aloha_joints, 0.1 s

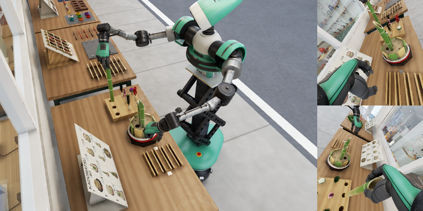R joints 77 33 -32 66 75 -95 -33, 608 -236 383, 0 0 -100, 58 81 0, 18, tips 15 28 124, 24 60 126, 5 62 125, -10 42 56, -22 42 51. L joints 84 41 -71 46 110 -75 -66, 631 295 241, 2 -1 -100, -41 91 -2, 37, tips 15 -21 124, 24 -73 125, 7 -72 125, -10 -40 66, -21 -39 60. Torso joints 297. Base. Camera 1095 1007 1241, -42 -61 -67, -82 57 0
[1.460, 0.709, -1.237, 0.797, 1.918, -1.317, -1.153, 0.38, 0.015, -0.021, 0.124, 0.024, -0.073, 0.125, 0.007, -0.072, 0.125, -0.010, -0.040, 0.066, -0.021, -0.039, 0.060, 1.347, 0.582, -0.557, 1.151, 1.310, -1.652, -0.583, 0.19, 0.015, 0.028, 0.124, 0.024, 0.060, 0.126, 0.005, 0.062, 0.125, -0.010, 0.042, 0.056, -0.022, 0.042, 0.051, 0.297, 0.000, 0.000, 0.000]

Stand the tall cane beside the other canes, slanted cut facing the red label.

[1.460, 0.709, -1.237, 0.797, 1.918, -1.317, -1.153, 0.38, 0.015, -0.021, 0.124, 0.024, -0.072, 0.126, 0.007, -0.072, 0.125, -0.010, -0.040, 0.066, -0.021, -0.039, 0.060, 1.421, 0.558, -0.560, 1.098, 1.305, -1.693, -0.581, 0.03, 0.017, 0.048, 0.118, 0.022, 0.049, 0.122, 0.006, 0.052, 0.121, -0.010, 0.043, 0.056, -0.022, 0.042, 0.051, 0.297, 0.000, 0.000, 0.000]
